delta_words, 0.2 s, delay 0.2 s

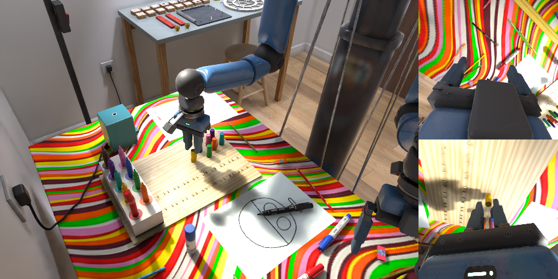R -46 642 673, 1 100 0, -88 1 48, 23. L 314 507 256, -15 94 -31, -91 0 42, 94. Base. Camera 711, 0 67 74, 100 0 0

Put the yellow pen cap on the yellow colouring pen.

R down 23 near 1 cw 2 B500500500
